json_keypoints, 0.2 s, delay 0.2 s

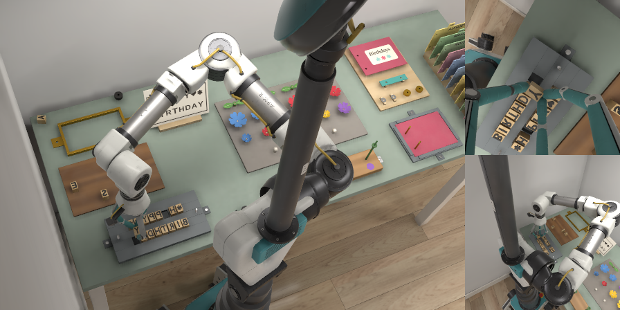R 304 176 64, -2 0 -100, 98 -20 -2, 17, tips 0 -30 201, 6 4 200, -6 3 199. Base. Camera -262 499 1572, 34 -39 -86, -61 -79 11
{"arm": {"points": [307.1, 175.0, 184.4, 286.5, 179.3, 64.9, 322.3, 171.9, 64.0], "thumb": [0.0, -30.4, 200.7], "index": [5.6, 3.6, 199.5], "middle": [-6.4, 2.9, 199.1]}, "base": [0.0, 0.0, 0.000]}

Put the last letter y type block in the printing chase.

{"arm": {"points": [303.0, 179.4, 174.0, 289.3, 183.6, 54.3, 310.2, 178.2, 53.7], "thumb": [0.0, -26.1, 200.3], "index": [3.3, -1.4, 197.9], "middle": [-6.0, 1.2, 198.6]}, "base": [-0.1, 0.0, 0.000]}
